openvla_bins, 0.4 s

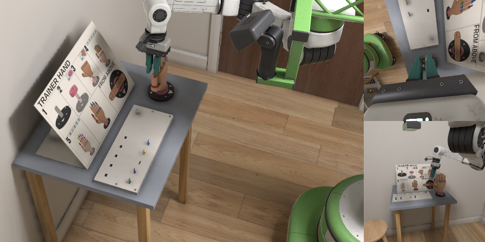R -97 -173 2032, -9 78 62, -95 -26 19, 14. Base. Camera 1641, 3 -65 -76

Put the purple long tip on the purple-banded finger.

115 190 95 105 121 133 39 128 128 128
